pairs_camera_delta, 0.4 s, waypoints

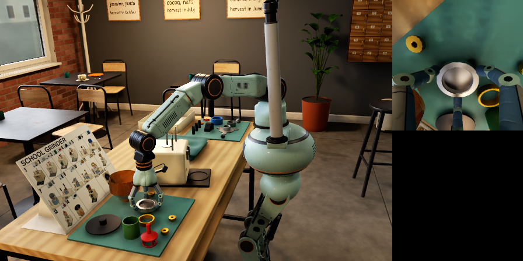R -187 276 1374, 1 94 34, 17 33 -93, 73, tips 0 -44 146, 38 22 146, -39 23 146. Base. Camera 738, -3 -94 -33

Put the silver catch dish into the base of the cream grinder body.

position x=+42 y=-54 z=-6 rotation rx=-0.2 ry=-1.3 rz=-0.3 grip=-15 thumb thumb_x=+0 thumb_y=+17 thumb_z=-4 index index_x=-21 index_y=-12 index_z=-5 middle middle_x=+21 middle_y=-13 middle_z=-5
